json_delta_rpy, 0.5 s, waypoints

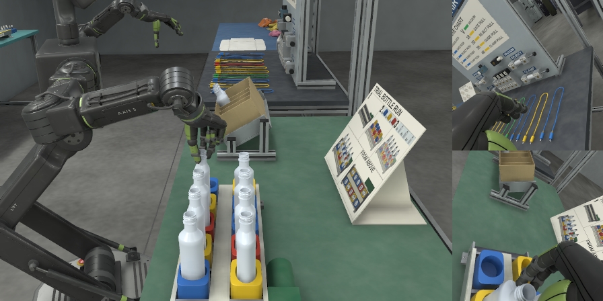R 325 -550 224, -1 5 -100, 68 73 3, 15, tips 15 31 124, 24 62 126, 6 61 125, -10 43 56, -22 42 51. L 373 413 337, 30 11 -95, -89 -32 -32, 96, tips 15 12 123, 21 -106 124, 4 -106 125, -13 -107 122, -28 -104 102. Base. Camera 158 -1523 654, 21 90 -39, 97 -23 -2

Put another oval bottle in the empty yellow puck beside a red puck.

{"right": {"position": {"x": -0.4, "y": 0.3, "z": -9.3}, "grip": 0.00, "thumb": {"thumb_x": 2.0, "thumb_y": 23.0, "thumb_z": -8.0}, "index": {"index_x": -3.3, "index_y": -15.6, "index_z": -5.5}, "middle": {"middle_x": -0.2, "middle_y": -7.2, "middle_z": -3.0}, "ring": {"ring_x": -0.1, "ring_y": 0.3, "ring_z": -0.4}, "little": {"little_x": 0.4, "little_y": 0.0, "little_z": 0.1}}, "left": {"position": {"x": 0.1, "y": -0.1, "z": 0.0}}}
